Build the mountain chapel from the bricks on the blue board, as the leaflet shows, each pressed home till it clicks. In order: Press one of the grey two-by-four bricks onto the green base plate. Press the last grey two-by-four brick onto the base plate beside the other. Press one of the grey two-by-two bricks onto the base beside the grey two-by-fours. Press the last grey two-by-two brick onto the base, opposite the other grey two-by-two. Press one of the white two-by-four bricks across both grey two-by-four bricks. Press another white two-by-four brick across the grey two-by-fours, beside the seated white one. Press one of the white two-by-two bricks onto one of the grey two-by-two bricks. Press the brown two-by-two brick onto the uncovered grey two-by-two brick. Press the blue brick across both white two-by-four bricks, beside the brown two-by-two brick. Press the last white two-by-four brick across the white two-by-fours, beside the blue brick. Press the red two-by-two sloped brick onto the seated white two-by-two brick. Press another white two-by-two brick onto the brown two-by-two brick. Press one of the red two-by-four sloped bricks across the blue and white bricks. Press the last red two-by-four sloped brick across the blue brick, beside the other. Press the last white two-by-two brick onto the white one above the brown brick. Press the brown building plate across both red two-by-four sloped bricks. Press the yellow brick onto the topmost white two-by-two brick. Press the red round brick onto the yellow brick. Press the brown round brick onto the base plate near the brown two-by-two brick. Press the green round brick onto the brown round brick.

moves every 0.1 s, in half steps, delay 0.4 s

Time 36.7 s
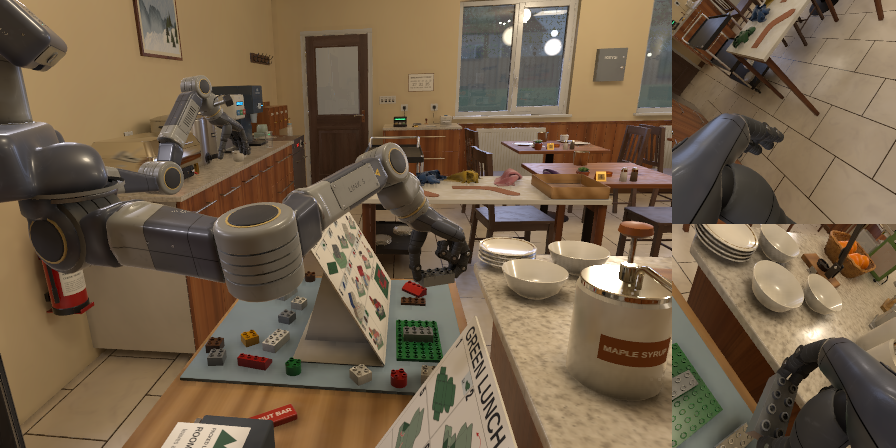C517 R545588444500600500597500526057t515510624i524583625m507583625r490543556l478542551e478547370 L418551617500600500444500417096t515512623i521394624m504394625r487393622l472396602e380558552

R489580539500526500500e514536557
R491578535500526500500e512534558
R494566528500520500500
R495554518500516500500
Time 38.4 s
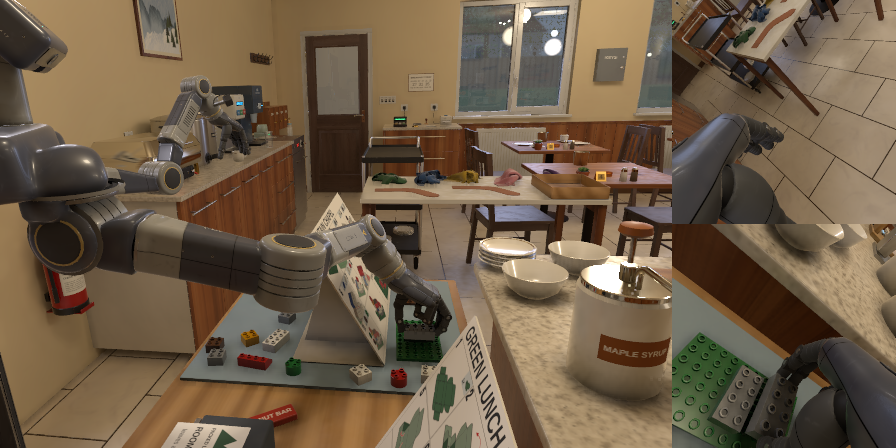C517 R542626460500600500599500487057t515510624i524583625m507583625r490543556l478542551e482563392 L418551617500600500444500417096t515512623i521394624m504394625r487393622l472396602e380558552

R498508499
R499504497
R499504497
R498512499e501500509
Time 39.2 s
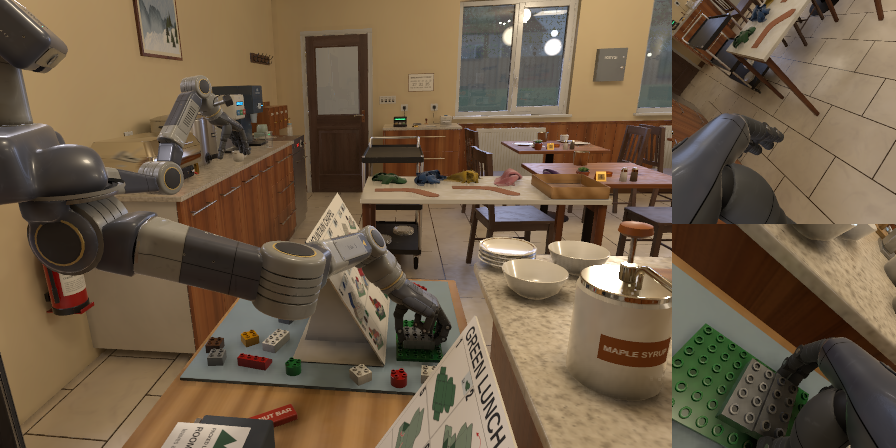C517 R542631461500600500599500487057t515510624i524583625m507583625r490543556l478542551e482565393 L418551617500600500444500417096t515512623i521394624m504394625r487393622l472396602e380558552

hold
hold
R497518497
R497506497t502527496i499487499m500488498
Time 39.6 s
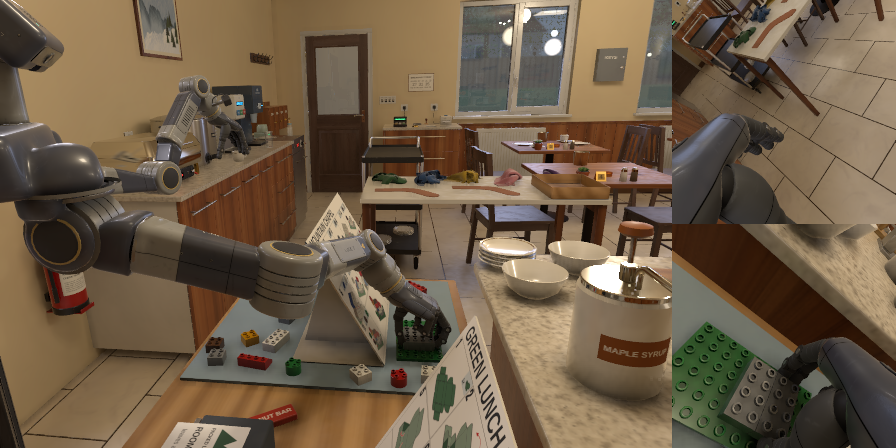C517 R542632461501600501599499487057t514510624i524582625m506582624r490543556l478542551e482566393 L417551617500600500444500417096t515512623i521394624m504394625r487393622l472396602e380558552

R496502499t500509500i500496500m500496500
R496500499t500499500i500501500m500501500
Rt500498500i500502500m500502500
R496498499t500497500i500503500m500503500
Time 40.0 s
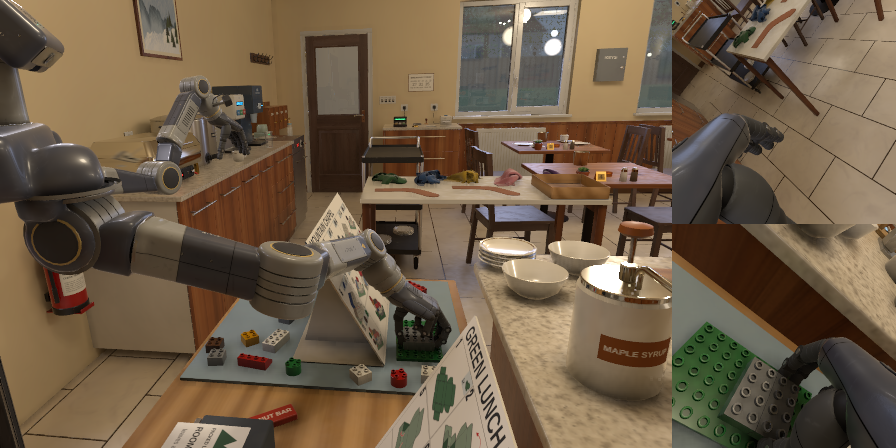C517 R542632461501600501599499487057t514510624i524582625m506582624r490543556l478542551e482566393 L418551618500600500444500417096t515512623i521394624m504394625r487393622l472396602e380558552

R496482499t500496500i500504500m500504500
R495462496t501506500i500501500m500500501r500497510l501497509e505476498
R486438482t501506500m500500501
R471422463502500501500t501506500i500499500
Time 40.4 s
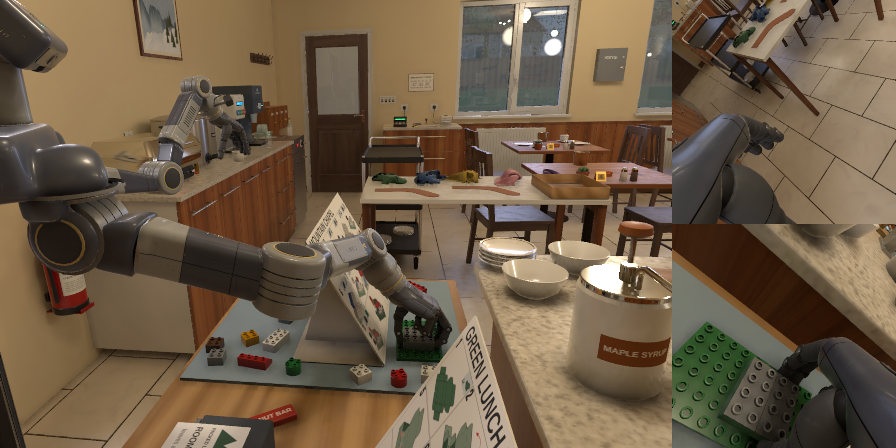C517 R542632461500600500599500487062t514507624i524584625m506585625r490543556l478542551e482566393 L418551617500600500444500417096t515512623i521394624m504394625r487393622l472396602e380558552

R457424449504500500500t500505500i500501500m500501500
R447432439504498500500t500505500e483472423
R437440435506492500500e473470410
R430448436506484500500t500504500i500496500m500496499
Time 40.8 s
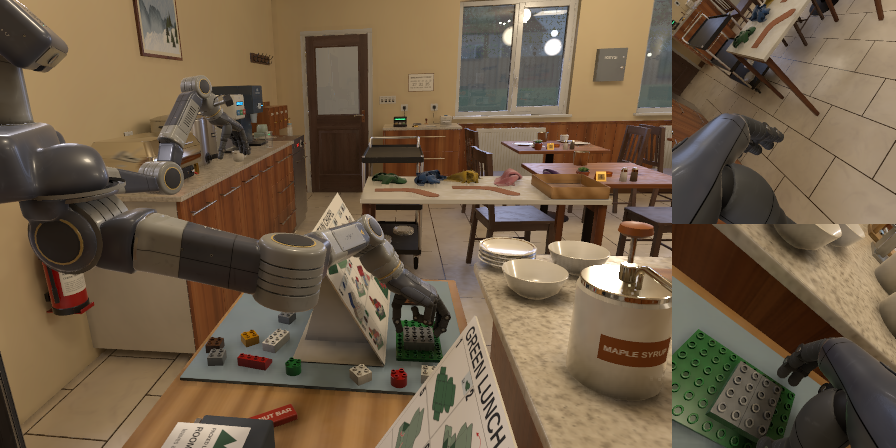C517 R539620457500600501599500487060t515511624i524586625m507586626r490540565l479539559e482560386 L418551618500600500444500417096t515512623i521394624m504394625r487393622l472396602e380558552

R422460442507478498500t501516498i499489500m500489499r500501498l500501498
R413468449509472499500t500501500i500495500m500495500r500501500l500501500e439498403
R404484459509468499500i500495500m500495501e434504416
R399498472507468498500i501498500r500500501l500500501e435510430
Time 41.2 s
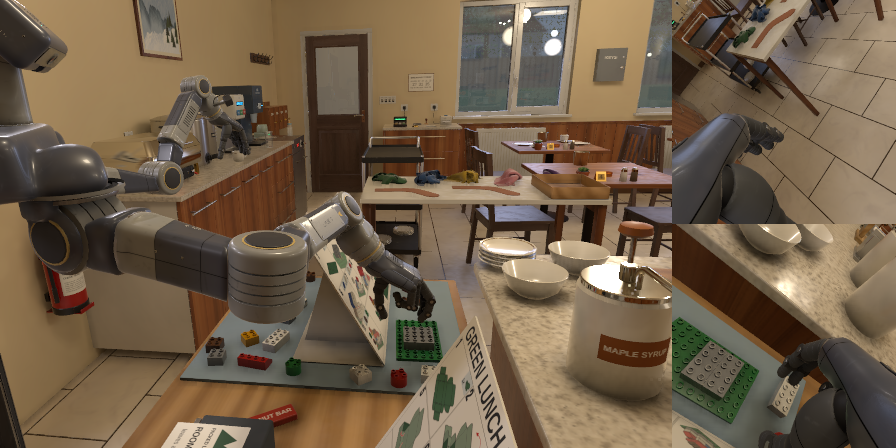C517 R528608445501600505600499491057t515515624i524587625m507587625r490540566l479539559e478555372 L418551617500600500444500417096t515512623i521394624m504394625r487393622l472396602e380558552

R395510489505468498500i500497500e444512446
R395516504504468500500
R398516519504470500500
R403516533503470499500
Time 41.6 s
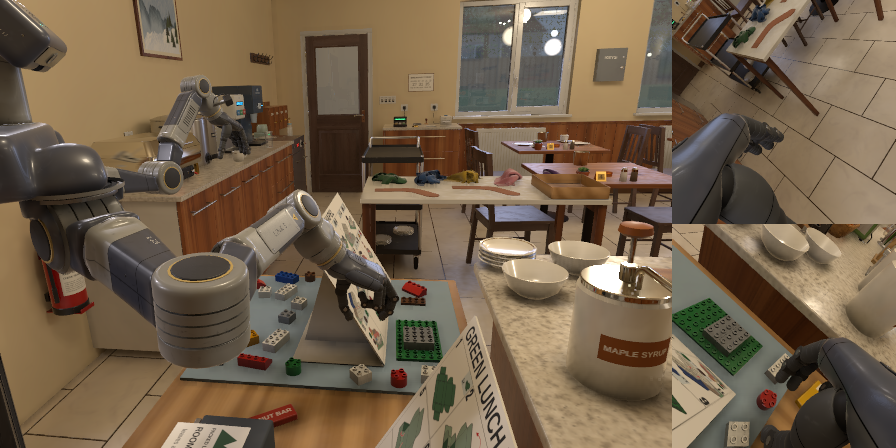C517 R508602435501599511599497512045t515519624i524579625m507579626r490541566l479540559e465555351 L418551617500600500444500417096t515512623i521394624m504394625r487393622l472396602e380558552

R414514550500468500500e525512523
R425514567500468500500e552510548
R442514583500470500500
R458516593497470501500
